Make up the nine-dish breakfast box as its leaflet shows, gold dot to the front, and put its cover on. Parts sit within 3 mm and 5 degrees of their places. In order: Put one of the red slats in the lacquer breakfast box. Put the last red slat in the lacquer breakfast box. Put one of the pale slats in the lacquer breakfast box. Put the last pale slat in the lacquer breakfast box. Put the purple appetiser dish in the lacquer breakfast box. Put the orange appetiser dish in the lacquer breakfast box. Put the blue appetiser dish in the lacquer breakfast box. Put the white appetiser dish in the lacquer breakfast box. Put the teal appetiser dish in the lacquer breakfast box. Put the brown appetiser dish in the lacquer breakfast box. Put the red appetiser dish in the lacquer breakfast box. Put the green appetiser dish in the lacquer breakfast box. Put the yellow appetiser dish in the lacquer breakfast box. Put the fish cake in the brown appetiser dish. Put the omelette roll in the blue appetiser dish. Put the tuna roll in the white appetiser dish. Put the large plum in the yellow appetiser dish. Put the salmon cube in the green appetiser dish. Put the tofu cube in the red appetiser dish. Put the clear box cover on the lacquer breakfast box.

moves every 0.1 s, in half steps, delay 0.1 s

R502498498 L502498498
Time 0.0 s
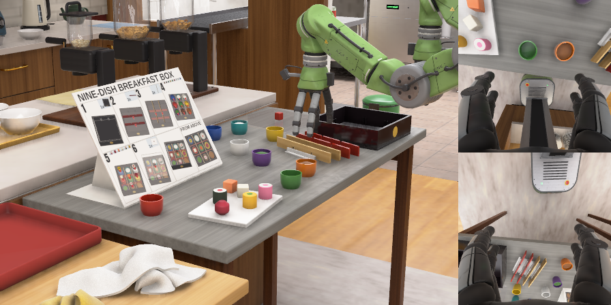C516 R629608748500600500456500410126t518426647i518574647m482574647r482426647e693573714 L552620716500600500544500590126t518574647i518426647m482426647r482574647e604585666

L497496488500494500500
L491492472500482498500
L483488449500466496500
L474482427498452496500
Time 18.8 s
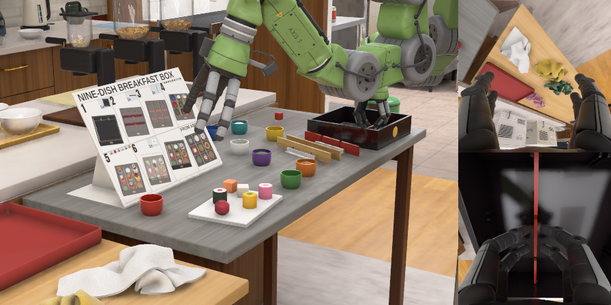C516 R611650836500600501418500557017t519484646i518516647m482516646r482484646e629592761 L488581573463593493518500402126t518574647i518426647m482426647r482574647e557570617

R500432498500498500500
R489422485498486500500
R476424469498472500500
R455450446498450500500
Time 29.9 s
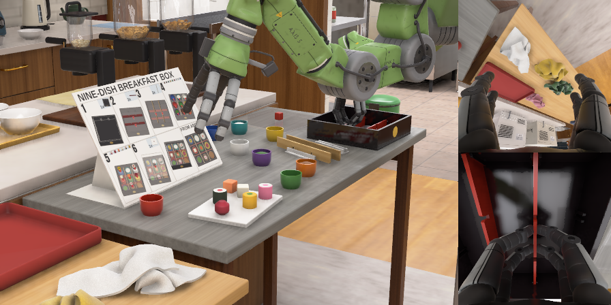C516 R595653847500600500418500557000t519494646i518508646m482507646r482493646e621585774 L488581573463593493518500402126t518574647i518426647m482426647r482574647e557570617

Rt500499500i500501500m500501500r500499500
Rt500499500r500499500
Rt500499500i500502500m500502500r500499500
Rt500498500i500502500m500502500r500499500
Rt500494500i500505500m500505500r500495500
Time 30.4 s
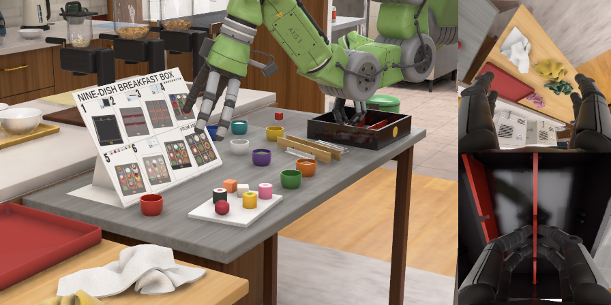C516 R595653847500600500418500557004t519491646i518511647m482510646r482490646e621585774 L488581573463593493518500402126t518574647i518426647m482426647r482574647e557570617

Rt500493500i500505500m500506500r500493500
Rm500504500r500495500
Ri500502500
Rm500501500
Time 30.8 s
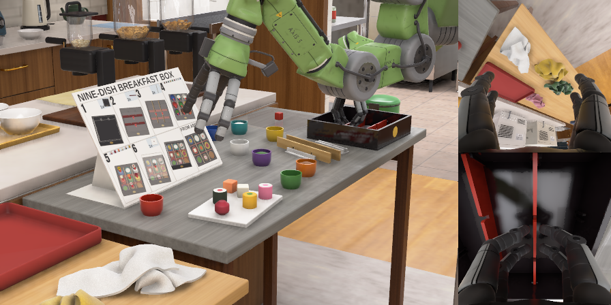C516 R595653847500600500418500557016t519484646i518516647m482515646r482485646e620585774 L488581573463593493518500402126t518574647i518426647m482426647r482574647e557570617

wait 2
R502482500
R502462500
R502442500
R500428494498498500500
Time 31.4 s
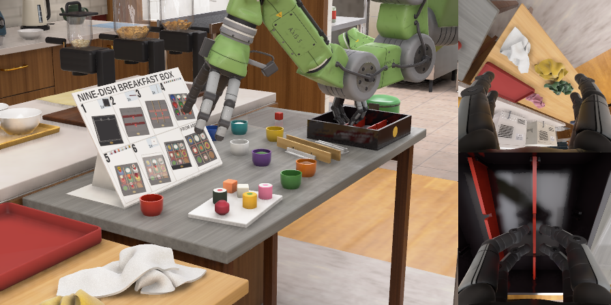C516 R595648847500600500418500557016t519484646i518516647m482516646r482485646e621585774 L488581573463593493518500402126t518574647i518426647m482426647r482574647e557570617

R491420480498488500500
R478426457498476500500
R464452428500458500500
R451480403500444500500
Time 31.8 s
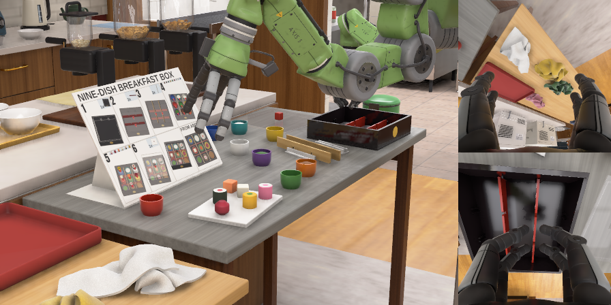C516 R592632841500600501411499546016t519484646i518516647m482516646r482485646e620584768 L488581573463593493518500402126t518574647i518426647m482426647r482574647e557570617

R444498391498436498500
R444500389498434498500
R444500389498434498500
R444500391496434500500
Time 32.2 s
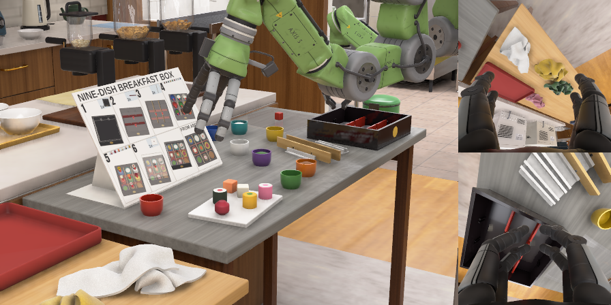C516 R582631822500600501400500508016t519484646i518516647m482516646r482485646e619587756 L488581573463593493518500402126t518574647i518426647m482426647r482574647e557570617

R445502393496436500500
R449502397498438500500
R455500410498446500500
R464500426498456500500
